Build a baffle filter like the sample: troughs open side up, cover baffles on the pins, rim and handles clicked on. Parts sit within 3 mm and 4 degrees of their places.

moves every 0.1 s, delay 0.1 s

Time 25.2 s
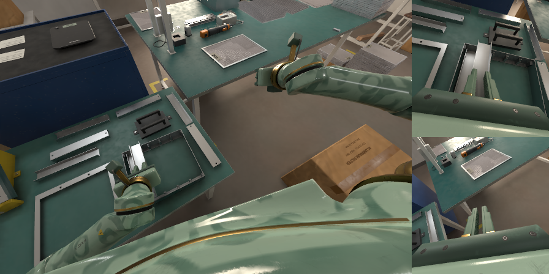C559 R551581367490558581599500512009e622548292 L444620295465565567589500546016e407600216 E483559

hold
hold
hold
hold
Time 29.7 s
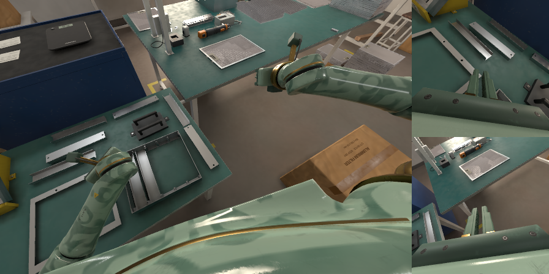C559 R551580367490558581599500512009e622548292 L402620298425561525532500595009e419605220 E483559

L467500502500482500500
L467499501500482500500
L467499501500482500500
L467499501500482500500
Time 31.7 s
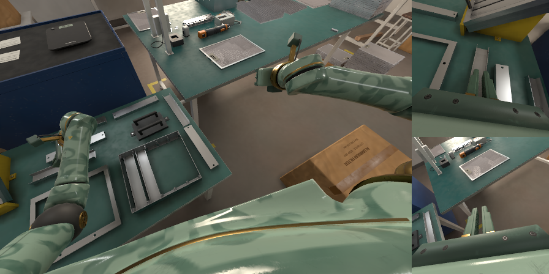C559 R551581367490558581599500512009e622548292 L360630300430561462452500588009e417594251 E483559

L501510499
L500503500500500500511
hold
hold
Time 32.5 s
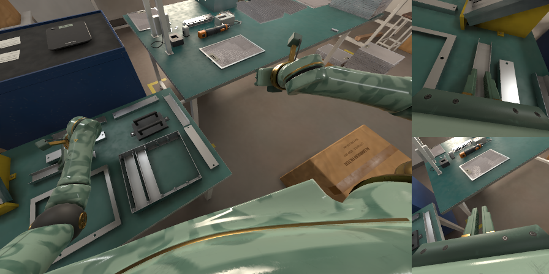C559 R551581367490558581599500512009e622548292 L360633300430560462452500588016e417594251 E483559

L508466500500504500500
L516469500500507500500
L525480500500512500500
L531492500499516500500
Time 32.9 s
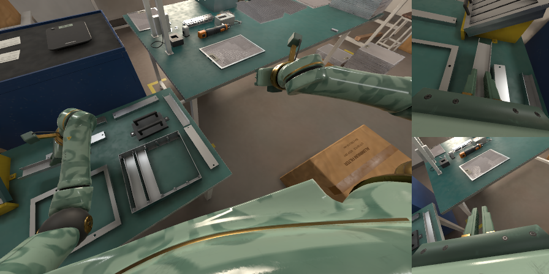C559 R551581367490558581599500512009e622548292 L365620300428561468459500591016e420597249 E483559

L535499500499518500500
L535500500499518500500e505511475
L537501501500518499500
L537501501500518499500
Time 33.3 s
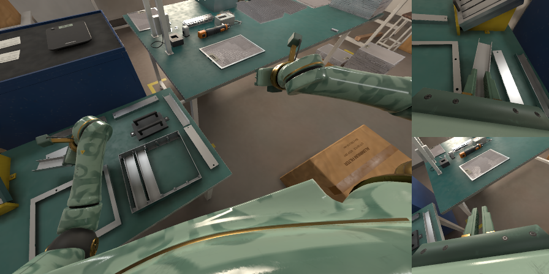C559 R551581367490558581599500512009e622548292 L379619300422561487484501599016e424602239 E483559

L537501500500518499500
L537500500499518499500
L537500501499518499500
L537500501500518499500
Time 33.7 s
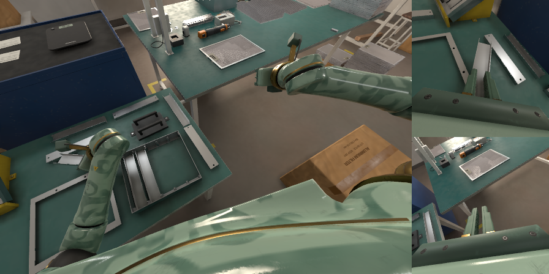C559 R551581367490558581599500512009e622548292 L395619301422562507510501599016e426605229 E483559

L537501500500518499500
L538500500500518499500e492500487
L538500501500518499500e491499490
L538500500500519499500
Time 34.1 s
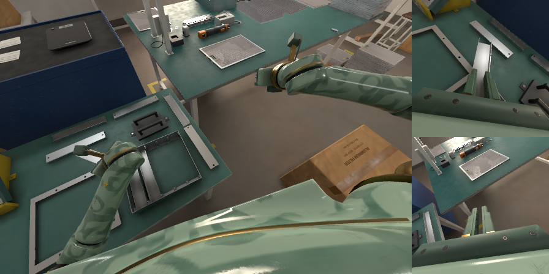C559 R551581367490558581599500512009e622548292 L413619301429563530539501592016e423606222 E483559

L538500500500519499500
L538500500500518499500
L539500500500518500500
L539500500500518500500
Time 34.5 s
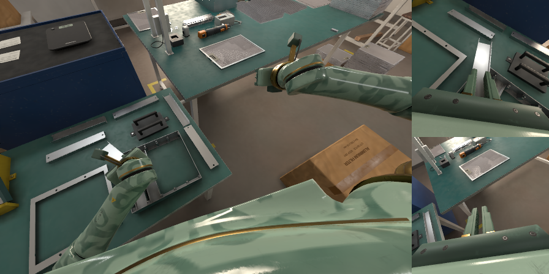C559 R551581367490558581599500512009e622548292 L430619301440564548563501578016e421605219 E483559

L539500500500518499500
L539500499500518499500
L539499499500518499500
L538500499500518499500
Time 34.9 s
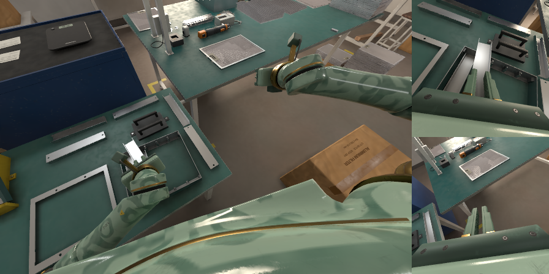C559 R551581367490558581599500512009e622548292 L446619301455564562581500559016e419605221 E483559

L530505500500514499500e493497509
L520509500500509500500e493497508
L509507500500504500500
L503503500500502500500
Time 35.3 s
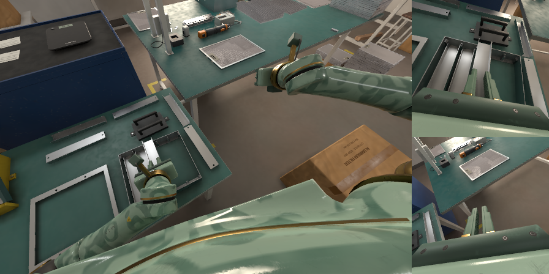C559 R551581367490558581599500512009e622548292 L455622301464564568589500546016e417604223 E483559

hold
hold
L499504499
L499509499
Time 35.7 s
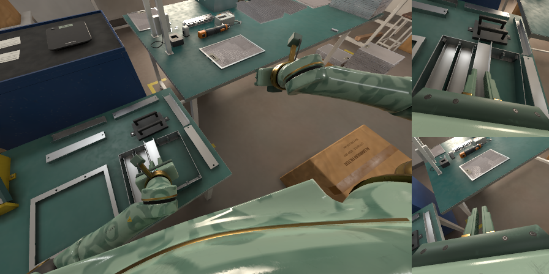C559 R551581367490558581599500512009e622548292 L455622301465564568589500546016e417604224 E483559

L499509500
L499506501
L500504501501500501500
L500504500502500502500
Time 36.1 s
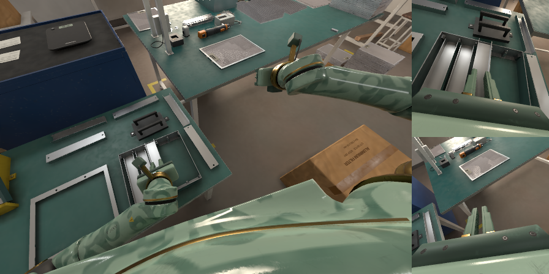C559 R551581367490558581599500512009e622548292 L455626301465564568589500546016e415603224 E483559

L500506500503500501500
L500508499502500501500
L500512499
L500514500
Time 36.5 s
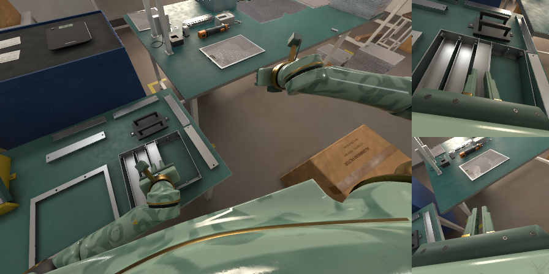C559 R551581367490558581599500512009e622548292 L455629301464561570589500546016e415603223 E483559

L500512500
L500508499
L500504500
hold
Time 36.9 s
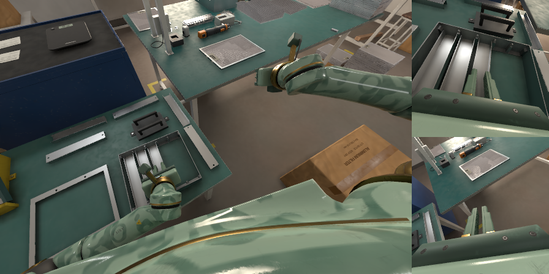C559 R551581367490558581599500512009e622548292 L455633301464561570589500546016e414603224 E483559

hold
R492503501500499500500 L500501499500500500493
R482508502500497500500 L500498499
R468514504500495500500 L500485500
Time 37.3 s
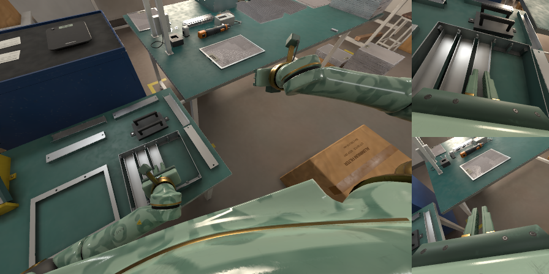C559 R549582367489558581599500513009e621548293 L455634301464561570589500546009e414603224 E483559

R459518505500494500500 L499470500
R453520505500494500500 L493459501
R451520505500493500500 L483455503
R450521505499492500500 L470459507
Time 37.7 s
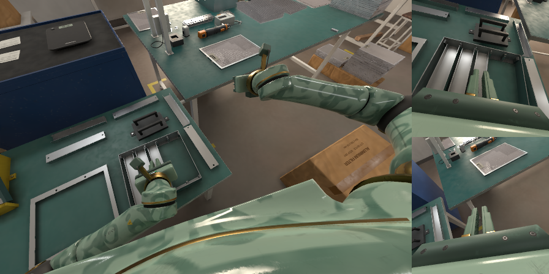C559 R529591370482558579597500523009e607562303 L452618301464561570589500546009e414603223 E483559

R450521505499492500500 L459467509501500501500e470486503
R450521505500493500500 L453473510
R450521505500493500500 L451474511
R450522504499492500500 L452474511501500500500
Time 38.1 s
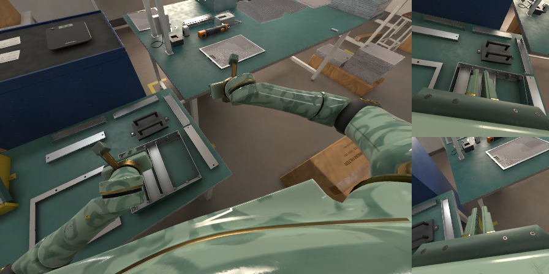C559 R510599372475559577595500532009e595568307 L436607305464561571589501546009e405598224 E483559

R451521504499492500500 L453474511502500500500
R451521505500493500500 L453475511
R450521505500493500500 L452475511501500501500
R451521505500493501500 L452476510
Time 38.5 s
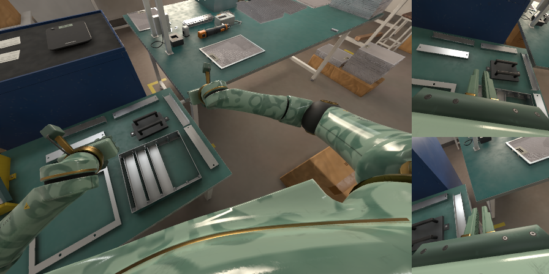C559 R489608374467560573591499542009e578574311 L416596310464559572589500546009e389586222 E483559

R451521506500493501500 L452475510501500501500
R453522505500493500500 L453475510
R458522505500493500500 L455475510501500500500
R472521503 L464480508
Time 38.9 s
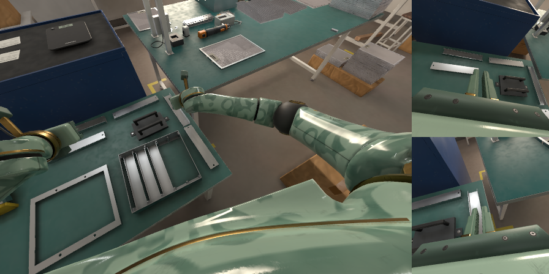C559 R467619377459560569586499552009e556576313 L393585315463558572589500545009e374566217 E483559

R487520501500498501500 L475486505
R497513500 L488492502501500501500
L496496501
hold
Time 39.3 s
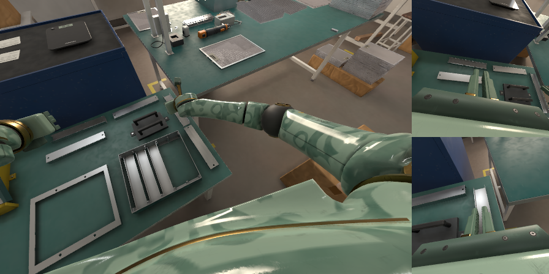C559 R463625377457560568585500553009e551577312 L386581317463557573589500545009e371561215 E483559

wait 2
R500499500
R500505500
R501514501
R502520500
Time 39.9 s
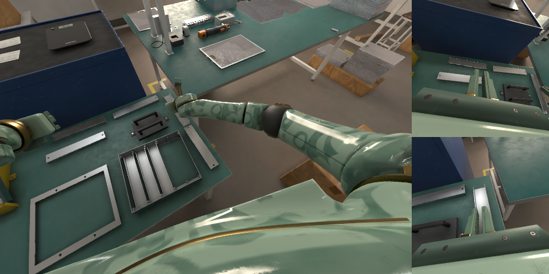C559 R463627378458560568585500553009e551578311 L387581317463557573589500545009e372561215 E483559

R502519500501501500500
R501514500
hold
R500500499500500500511
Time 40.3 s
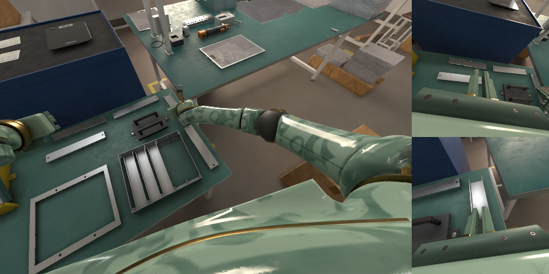C559 R464634378458560569585499552009e549580309 L387581317463557573589500545009e372561215 E483559

R501499499
hold
hold
R500492500
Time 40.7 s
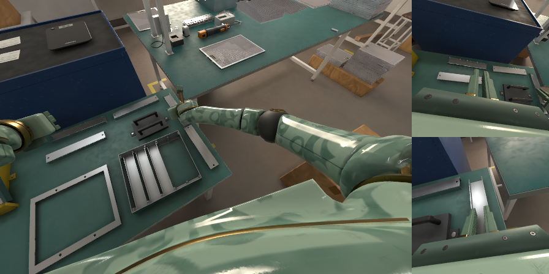C559 R464633378458560569585500552017e549580309 L387581317463557573589500545009e372562215 E483559

R500478500
R502467493
R505465480
R507473466500501499500
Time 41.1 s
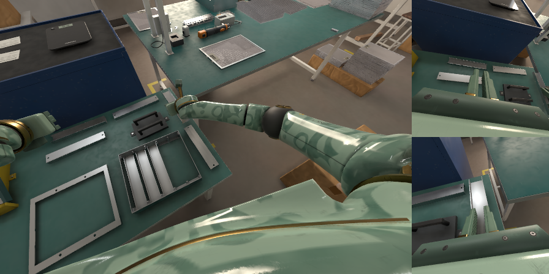C559 R464622374458560569585500552017e555578311 L387581317463557573589500545009e372561215 E483559

R510486455499502499500
R511497448
R512500448499502500500
R512501447499502500500
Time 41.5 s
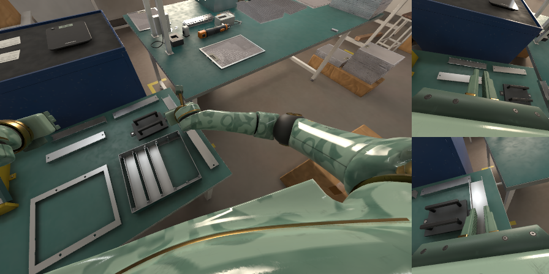C559 R469619354460561569586500550017e562584306 L387581317463557573589500545009e371561215 E483559

R511500448499502499500
R511500447499502499500
R511500448499502500500
R512500447498502500500
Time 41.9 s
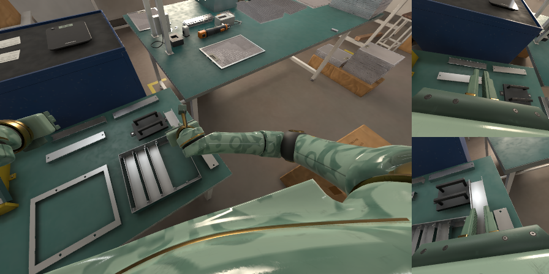C559 R473619335462562569588500548017e565590299 L387581317463557573589500545009e372561215 E483559

R512500447498502499500
R509503455499502499500
R506508467
R504509482500501500500
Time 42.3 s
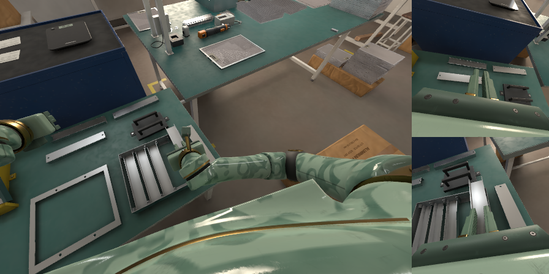C559 R477620316464563569589500546017e567598288 L387581317463557573589500545009e371562215 E483559

R502506492
hold
hold
hold
R500504500
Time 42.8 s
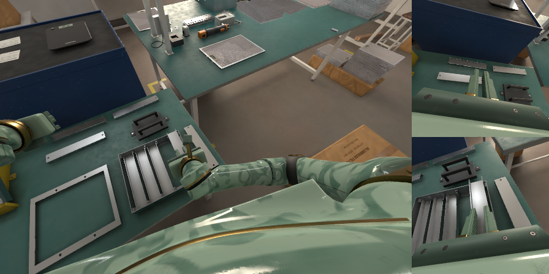C559 R478622312465564569589500546017e567600284 L387581317463557573589500545009e372562215 E483559

R500509500501501500500
R499510501
R498507501
R499504501501500500500
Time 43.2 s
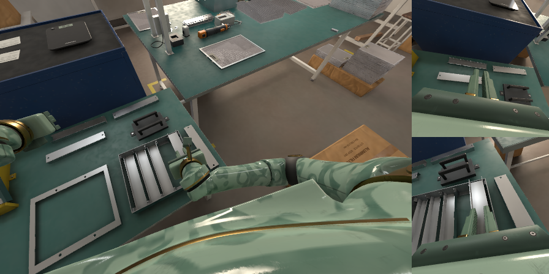C559 R477626313465563570589499545017e567600284 L387581317463557573589500545009e372562215 E483559

R500503500502500501500
R501505500503500502500
R501508500
R501512499
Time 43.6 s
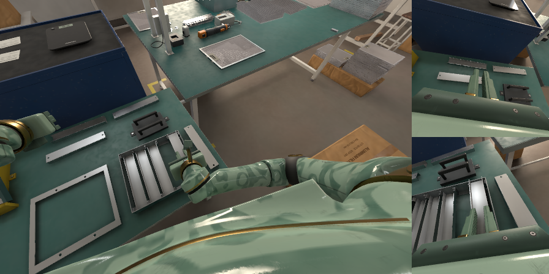C559 R477628313464560572589499545017e568600284 L387581317463557573589500545009e372562215 E483559

R500514499501500500500
R500512500
R500508500
R501504500
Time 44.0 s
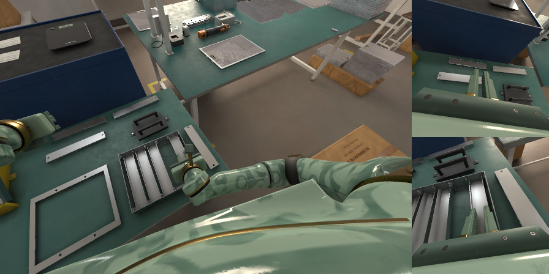C559 R477633313464559572589499545017e568600284 L387581317463557573589500545009e372562215 E483559

hold
hold
E508499
E530496
E563492
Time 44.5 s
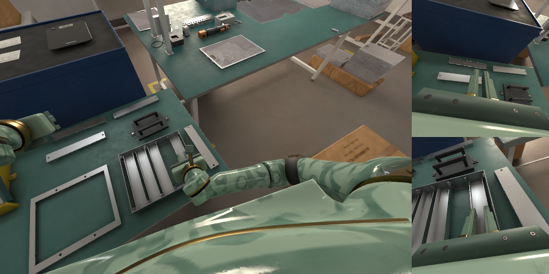C559 R478633313465559573590499543017e569600283 L388581319464557574590500544009e371562217 E484559

E596487
E623484
E635482
E632482
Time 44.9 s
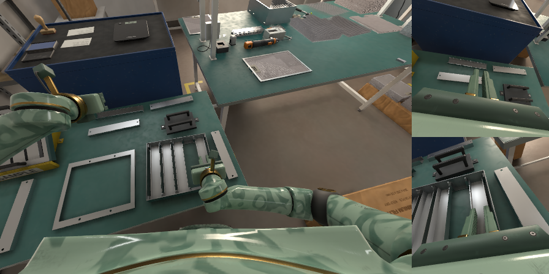C556 R511634315496559580600499505017e583601252 L430582354495557582600500506009e375562267 E506556

E613485
E581489
hold
hold
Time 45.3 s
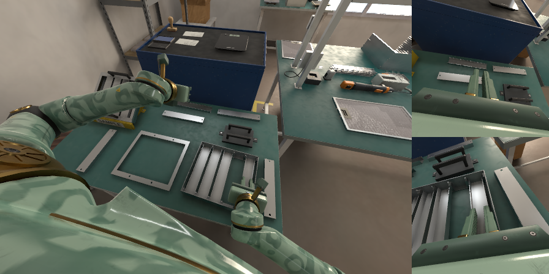C552 R546635300532559574592499461017e583602212 L491583372532557576592500461009e403564318 E532552

hold
hold
hold
hold
hold
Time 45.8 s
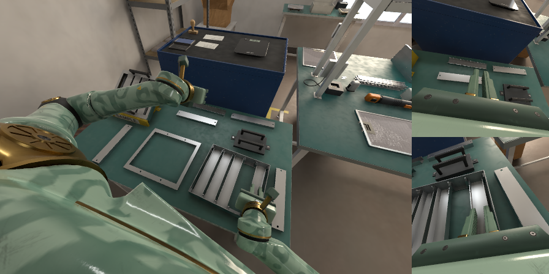C552 R549635298535559573590499457017e583602208 L497583372535557574590500457009e407564322 E535552

R499500500500500500493 L489504500500499500500
R499498500 L476509500500497500500
R499487499 L462515500500496500500
R501472499 L452518501500494500500
